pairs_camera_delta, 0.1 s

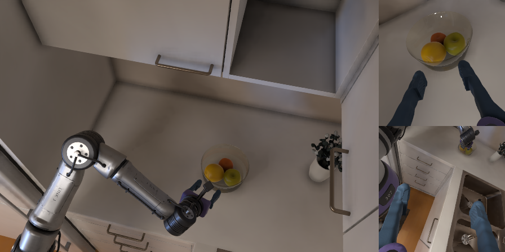R -199 577 547, 16 -32 93, 99 2 -16, 100. L 59 210 1092, 41 -22 89, 86 42 -29, 55. Camera 1136, 0 -56 -83

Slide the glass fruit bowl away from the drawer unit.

R: position x=+0 y=+0 z=+0 | L: position x=+3 y=+17 z=+34 rotation rx=+2.0 ry=+1.4 rz=+0.2
